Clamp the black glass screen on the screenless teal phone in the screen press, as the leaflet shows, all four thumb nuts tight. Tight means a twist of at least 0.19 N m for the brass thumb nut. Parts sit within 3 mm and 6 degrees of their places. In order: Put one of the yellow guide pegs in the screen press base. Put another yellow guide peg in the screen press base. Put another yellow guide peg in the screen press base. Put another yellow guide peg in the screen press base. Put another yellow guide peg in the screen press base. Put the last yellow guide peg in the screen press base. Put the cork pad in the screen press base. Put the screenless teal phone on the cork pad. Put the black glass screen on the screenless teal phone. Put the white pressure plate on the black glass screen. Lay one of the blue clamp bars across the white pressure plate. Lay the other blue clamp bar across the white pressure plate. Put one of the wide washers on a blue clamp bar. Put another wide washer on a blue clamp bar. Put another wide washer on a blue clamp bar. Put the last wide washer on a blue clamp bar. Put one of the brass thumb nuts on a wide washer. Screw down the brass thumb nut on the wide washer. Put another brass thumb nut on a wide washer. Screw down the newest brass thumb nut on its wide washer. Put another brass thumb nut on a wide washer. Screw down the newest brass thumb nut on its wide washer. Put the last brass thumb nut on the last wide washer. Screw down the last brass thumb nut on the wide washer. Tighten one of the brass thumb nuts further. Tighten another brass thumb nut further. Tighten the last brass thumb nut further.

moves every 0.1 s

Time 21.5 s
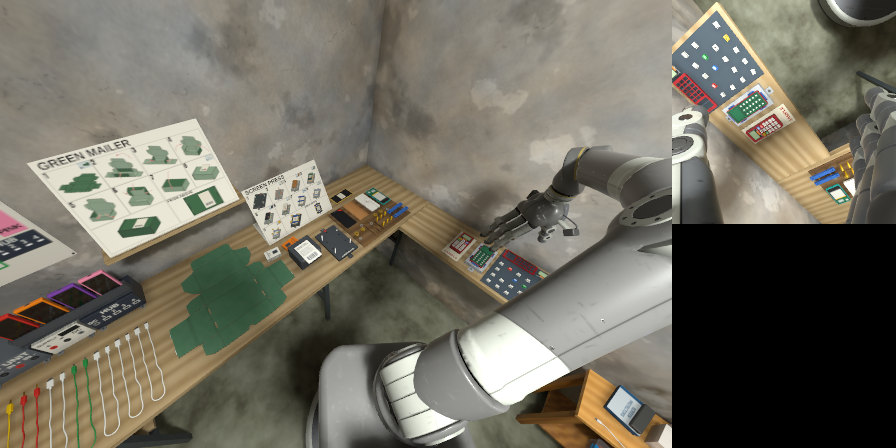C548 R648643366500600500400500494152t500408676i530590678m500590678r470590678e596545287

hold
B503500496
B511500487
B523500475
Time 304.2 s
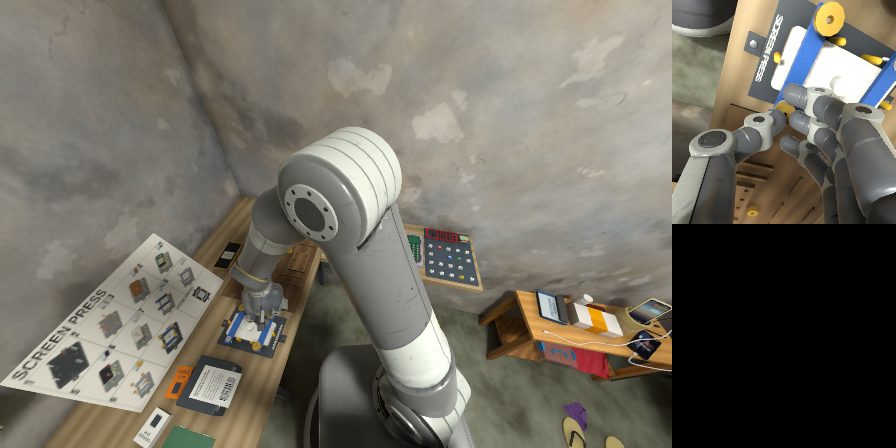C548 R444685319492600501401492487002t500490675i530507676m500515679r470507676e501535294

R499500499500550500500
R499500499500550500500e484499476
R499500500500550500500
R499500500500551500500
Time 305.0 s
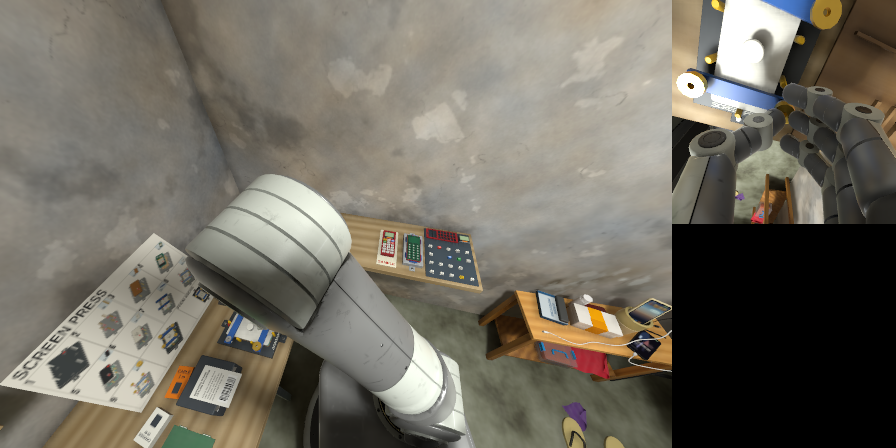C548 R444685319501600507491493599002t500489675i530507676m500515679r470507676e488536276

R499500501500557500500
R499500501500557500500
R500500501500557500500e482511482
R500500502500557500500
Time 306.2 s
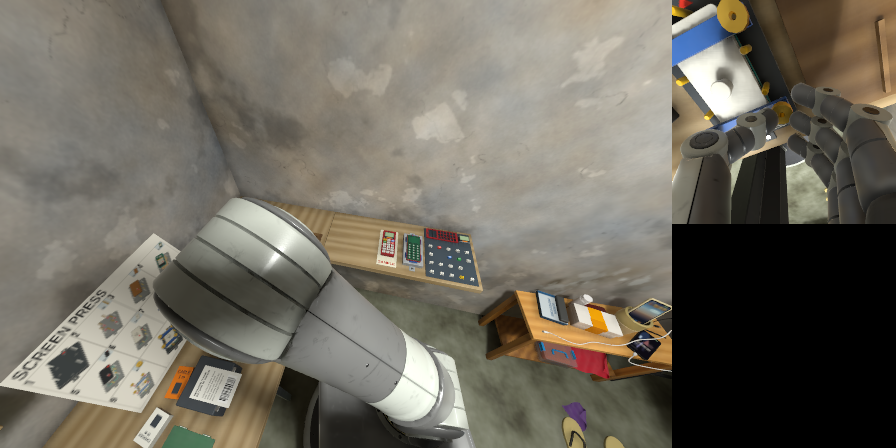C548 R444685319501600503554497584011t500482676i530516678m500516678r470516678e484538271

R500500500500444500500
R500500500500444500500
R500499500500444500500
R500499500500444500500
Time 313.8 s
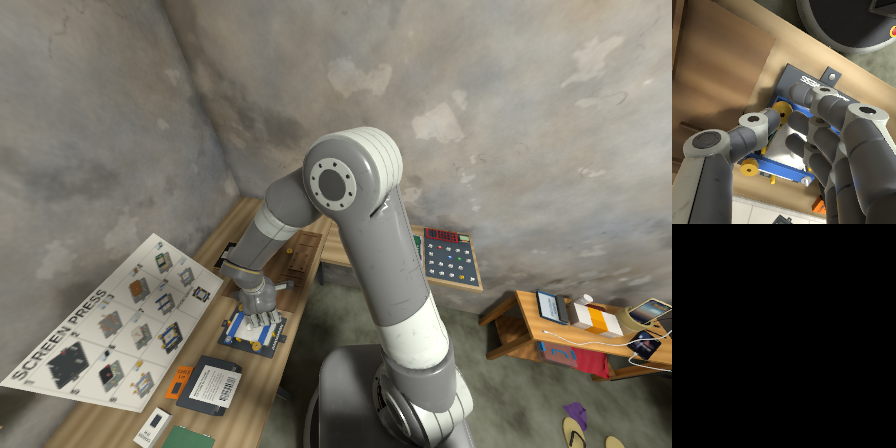C548 R444685319501600497531497405005t500485676i530512678m500513678r470512678e505540308

R500501500500456500500t500505500i500494500m500495500r500495500
R500501500500471500500t500505500i500495500m500499500r500495500
R500501501500496500500t500501499i500499499m500499499r500500499
R501501500500520500500t500503498i500499499m500497498r500500499
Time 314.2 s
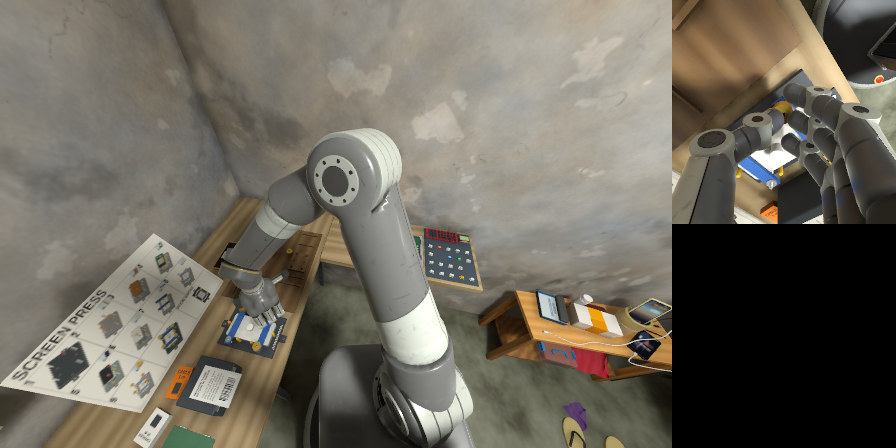C548 R443685319502600497559497419003t500488676i530508678m500514679r470508678e506541311

R501501499500540500500t500505497i500499499m500495498r500499499
R500500500500552500500t500507497i500498499m500494498r500498499
R500500500500556500500
R500500500500556500500
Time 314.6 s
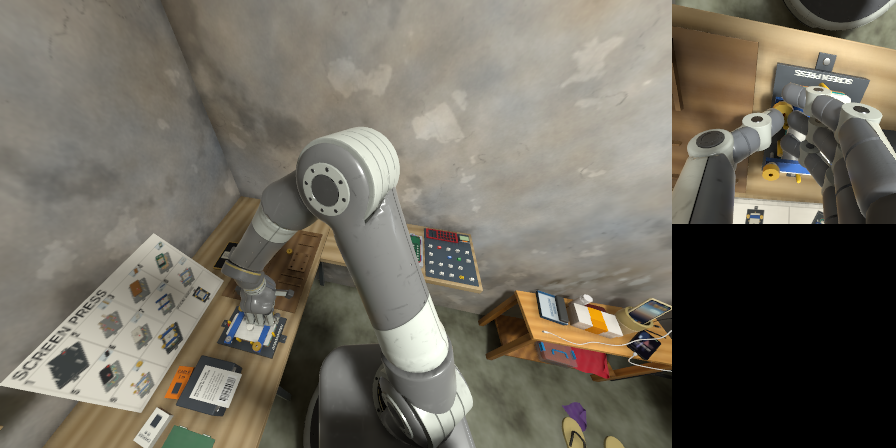C548 R444685319499600497480497402003t500488675i530506677m500514679r470507677e504539305

R500500500500556500500
R500500500499557500500
R500500500499557500500e490496480
R499500500500556500500
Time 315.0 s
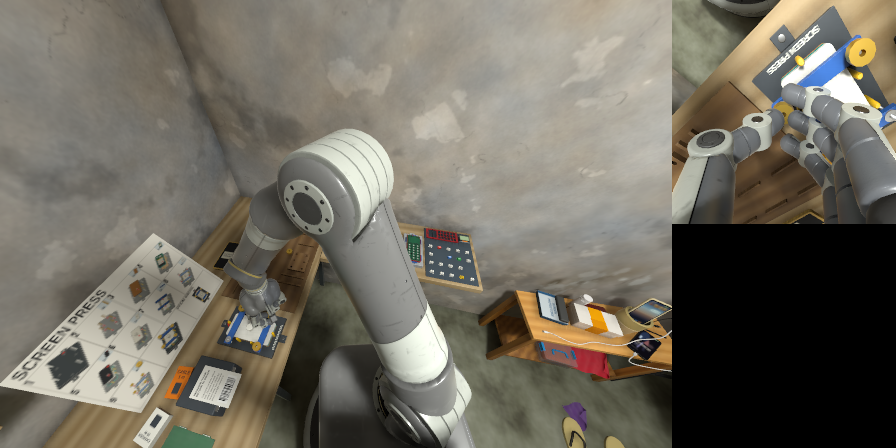C548 R443685319496600498412496454003t500488675i530506677m500514679r470507676e500537298

R499500500500556500500
R499500500500556500500
R499500500500556500500
R499500500500556500500
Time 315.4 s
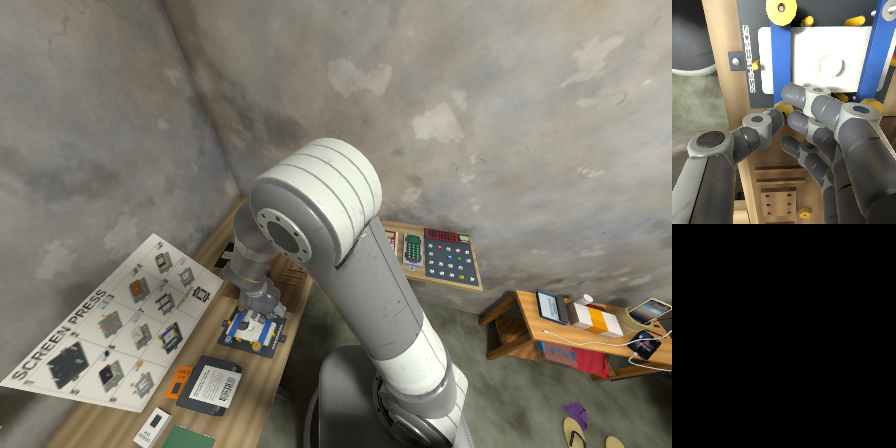C548 R443685319496600501408496538003t500488675i530506677m500514679r470507676e496536290

R500500500500556500500
R500500501500556500500
R500500501500556500500
R500500501500556500500
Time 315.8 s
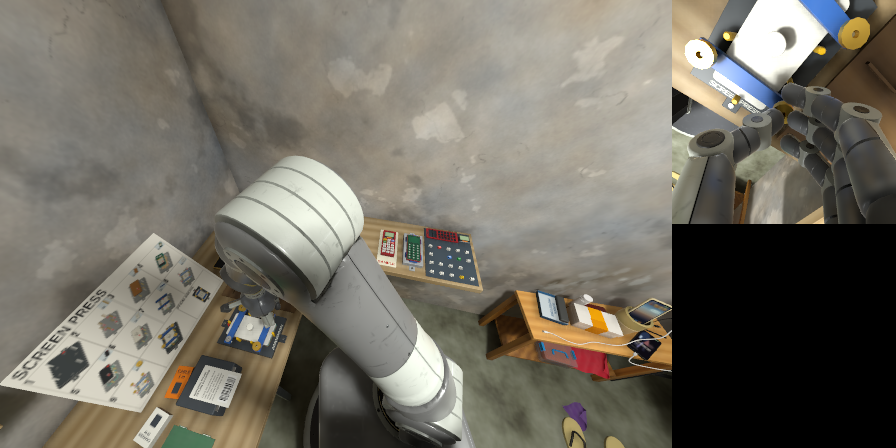C548 R444685319498600503470497595003t500488676i530506677m500514679r470507676e491536282

R500500501500556500500
R500500501500556500500e484505479
R500500501500556499500
R500500501500556499500
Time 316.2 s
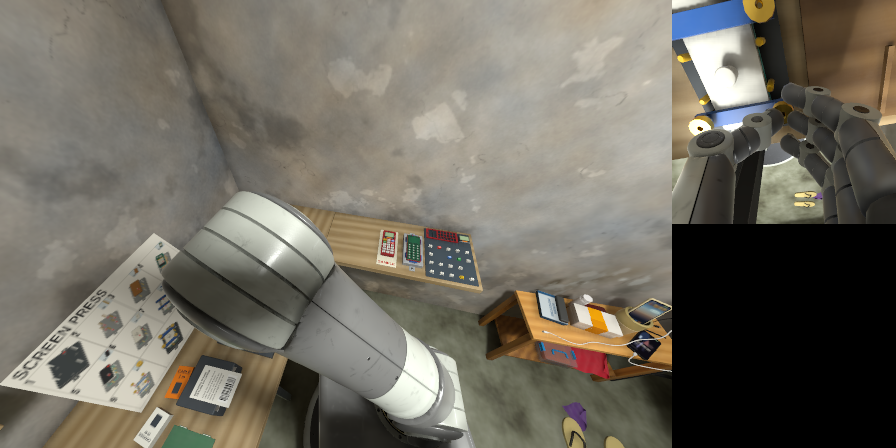C548 R444685320502600502554497584003t500488676i530506677m500514679r470507676e484538273

R501500501500557500500
R501500500501554500500
R501500500501544500500t500504498i500502500m500496498r500502500
R501500501500529500500t500498499i500507501m500500499r500506501
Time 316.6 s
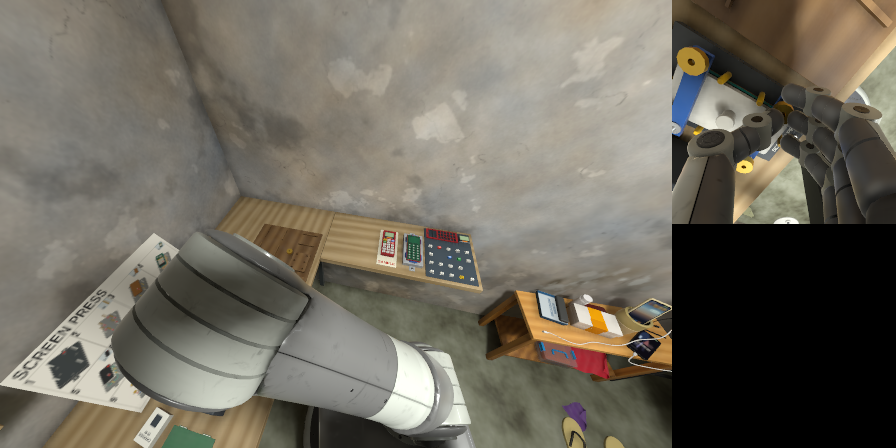C548 R444685319502600501597497526003t500488676i530507677m500514679r470508676e479541266

R501499501500504499500t500495500i500509501m500502499r500508501
R501499500500480499500t500494500i500508501r500507501
R500499499500461500500t500495501m500503500r500504501
R500499500500449500500
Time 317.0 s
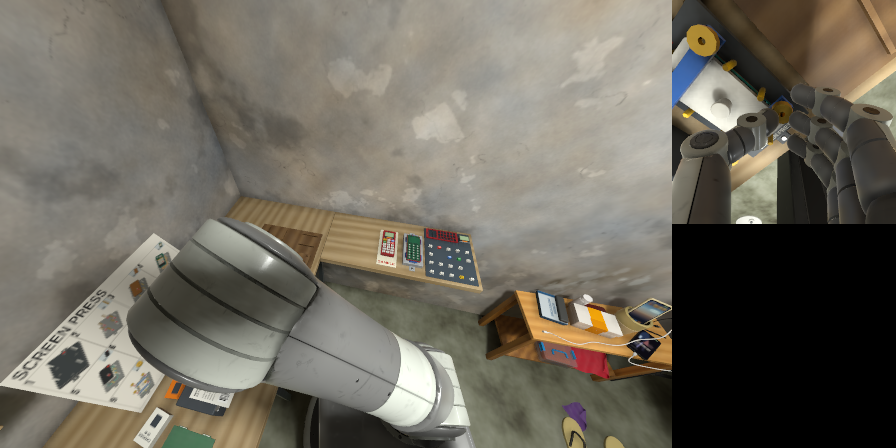C548 R444685319503600502586497551009t500483676i530515678m500515678r470515678e481540268

R500500501500444500500t500499500
R500500500500443500500
R500500500500444500500
R500499500500444501500
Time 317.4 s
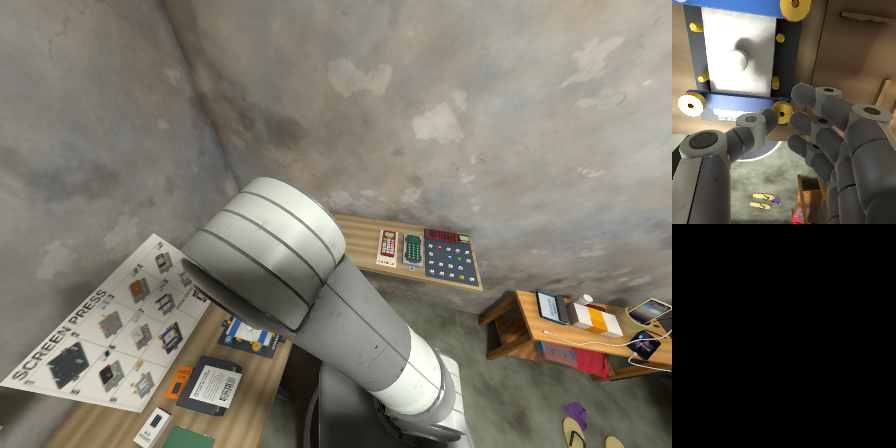C548 R444685320500600504505496600011t500482676i530516678m500516678r470516678e487537276

R500500500500444500500
R500500500500444500500
R499500500500444500500
R500499500500444500500
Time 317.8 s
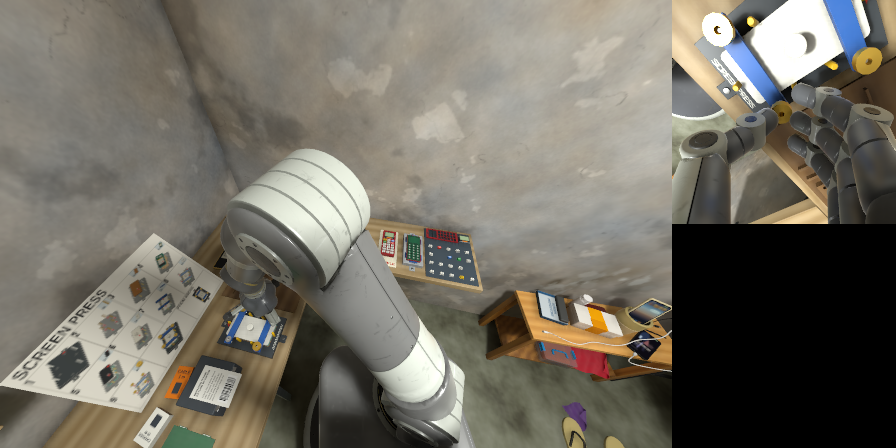C548 R443685320497600503426496567011t500482676i530516678m500516678r470516678e492536284

R501500499499444500500e511500517
R500500499499445500500
R500500500500445500500
R500500500500446500500
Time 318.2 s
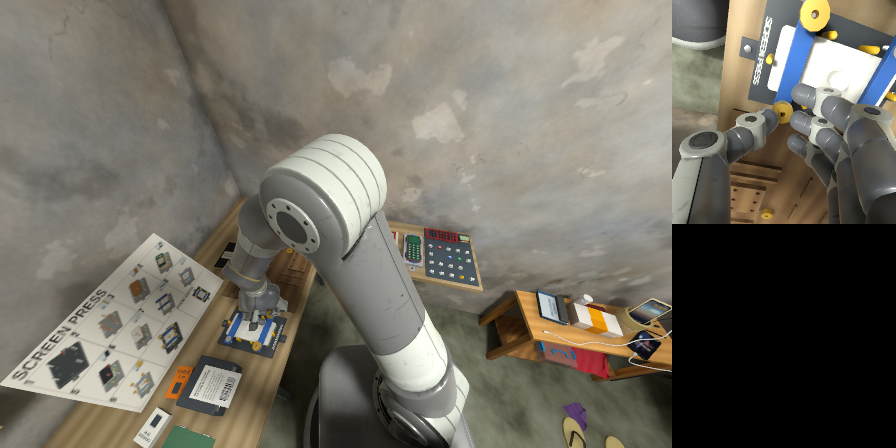C548 R443685319496600500401496487011t500482676i530516678m500516678r470516678e497536292

R500500500500446500500
R500500500500445500500
R501500500500444500500
R501500500500444500500
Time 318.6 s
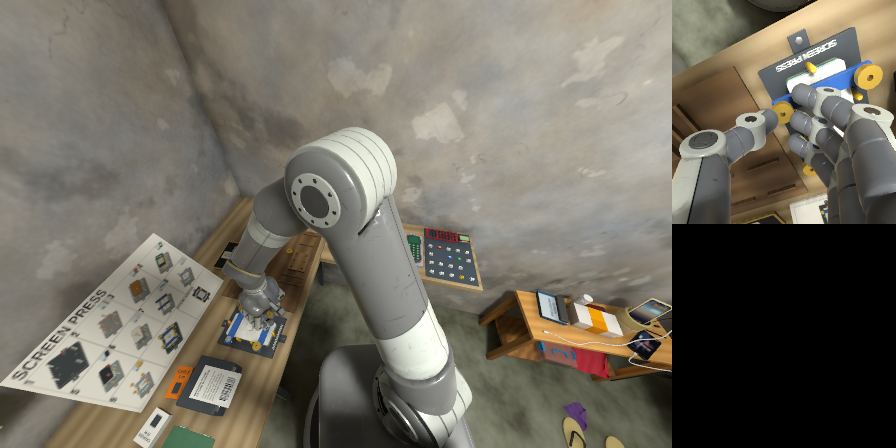C548 R444685319498600497445497417011t500482676i530516678m500516678r470516678e501537300

R501500500500444500500
R500500500500444500500t500503500i500497500m500497500r500497500e506505514
R500500500500444500500t500504500i500495500m500495500r500495500
R500501499500445500500t500504500r500495500
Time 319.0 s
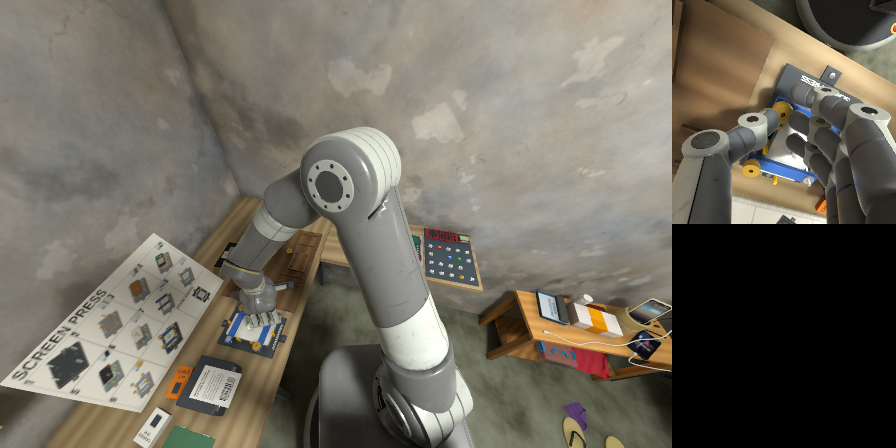C548 R444685319500600497518497402007t500483676i530514678m500514678r470514678e505539307

R500501500500455500500t500504500i500495500m500495500r500495500
R501501501500468500500t500504500i500495500m500500499r500495500
R500501500500482500500t500504500i500495500m500500499r500496500
Rt500504500m500501500r500497500
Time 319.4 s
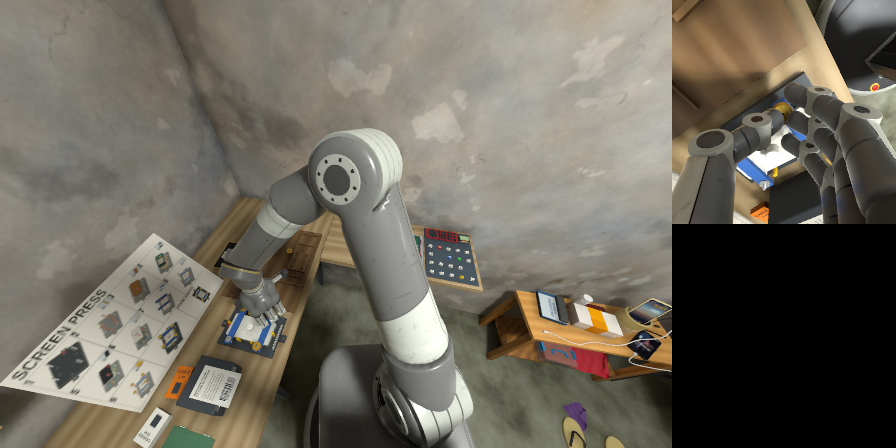C548 R444685319502600497565497424002t500488676i530508678m500513678r470508678e506541311

Rt500501500i500500499m500498500r500499500
Rt500503498i500499499m500496499r500499499
R501500499500501500500t500506496i500498498m500494498r500498498
R500500499500511500500t500506497i500498499
R500500500500524500500
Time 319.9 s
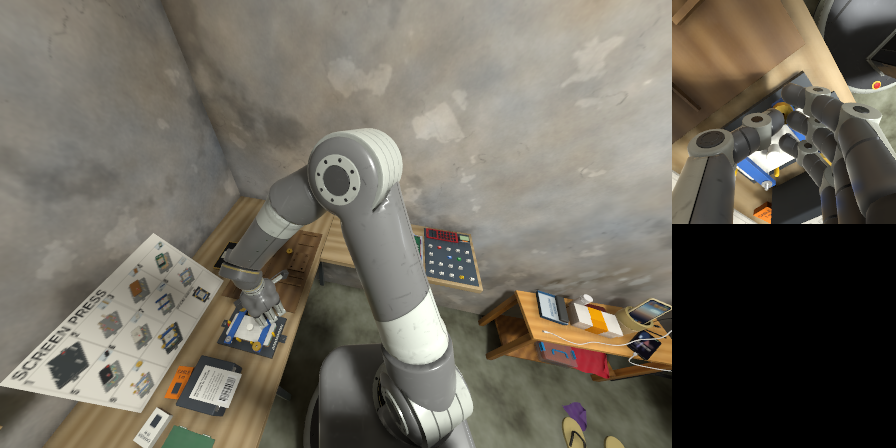C548 R444685319502600497560497420002t500488675i530506676m500513678r470505677e506541311

R500500500500539500500
R500500499500552500500
R500500499500557500500e491493483
R499500500500557500500
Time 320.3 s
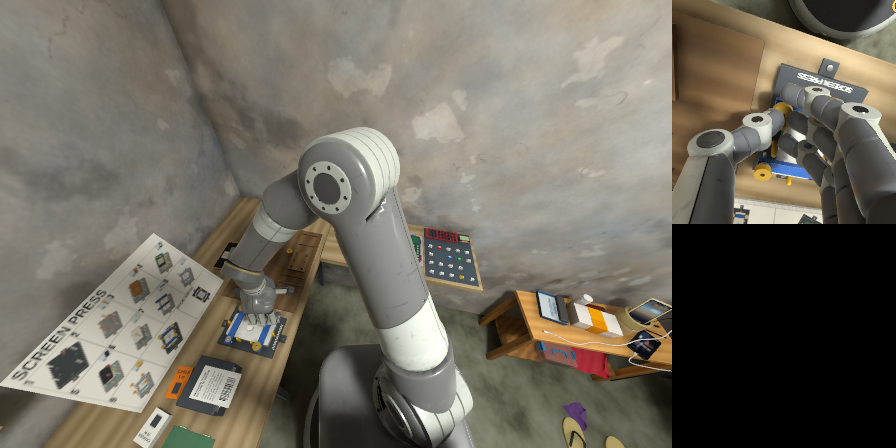C548 R444685319499600497491497400002t500488675i530505676m500513678r470505676e503539305

R499500500500556500500
R499500500500555500500
R499500500500554500500
R499500501500554501500
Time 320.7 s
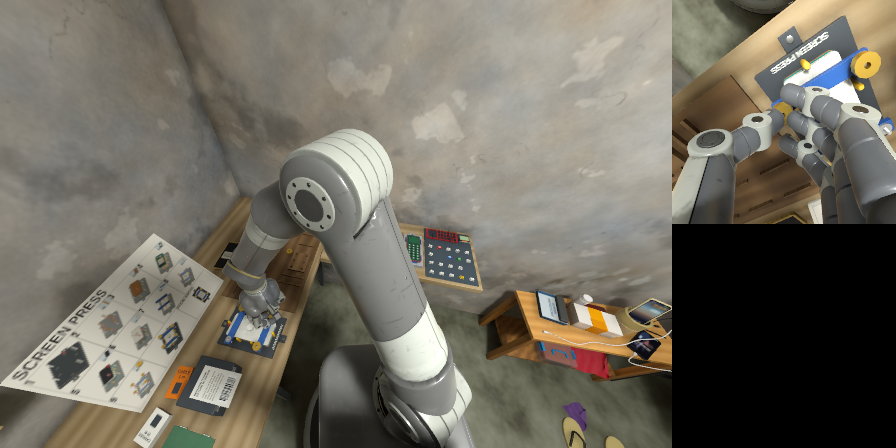C548 R443685319498600498425497434002t500488675i530505676m500513678r470505676e500537298

R500500501500554501500e490497481
R500500501500555500500
R499500501500555500500
R500500501500554500500
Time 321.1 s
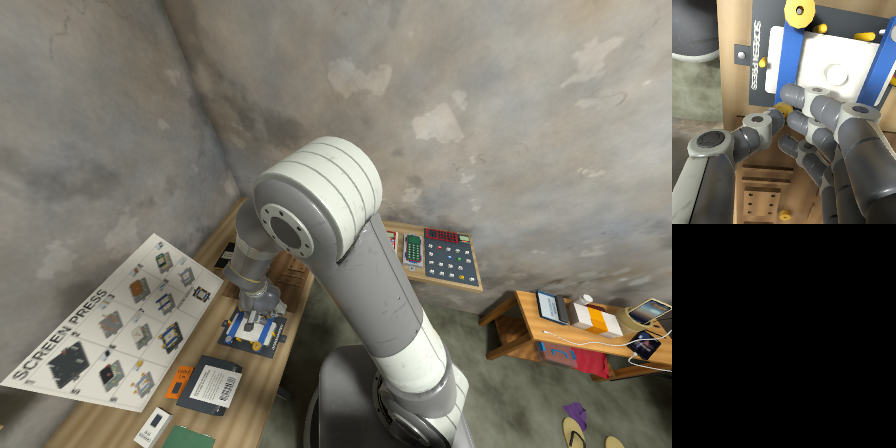C548 R443686319496600500401496512002t500488675i530505676m500513678r470505676e495536290

R500500501500554500500
R500500501500554500500
R501500501500555500500
R501500501500556500500
